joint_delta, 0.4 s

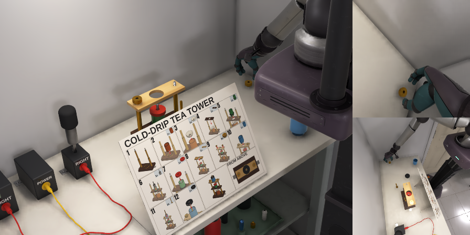R joints 57 100 32 54 0 2 -72, 577 -361 54, 0 -16 -99, 100 0 0, 46, tips 15 16 125, 24 77 125, 6 77 126, -10 40 66, -21 39 60. Torso joints 936. Base. Camera -546 1045 1170, 60 -55 -59, -70 -71 -5

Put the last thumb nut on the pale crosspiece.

R498504500496500499500499t500501500i500501500m500499500r500500500l500500499 B500500500
